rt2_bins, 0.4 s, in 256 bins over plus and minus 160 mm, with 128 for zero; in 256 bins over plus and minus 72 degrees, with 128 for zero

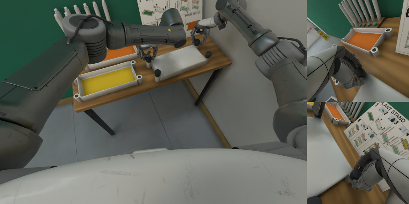R 795 -347 67, 0 0 -100, 66 76 0, 31, tips 15 27 134, 26 74 135, 7 74 135, -11 44 71. L 686 -38 70, 1 -2 -100, -18 -98 2, 30, tips 15 -27 135, 26 -74 136, 7 -74 135, -11 -43 71. Base. Head -6 61. Camera 121 -9 588, 47 -5 -88, -10 -100 0

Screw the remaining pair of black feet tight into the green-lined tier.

0 127 128 129 128 128 128 223 129 138 125 127 125 127 128 123 127 128 128 127 128 128 128 128 128 128 224 129 117 125 128 133 126 128 132 126 128 128 127 128 128 128 128 128
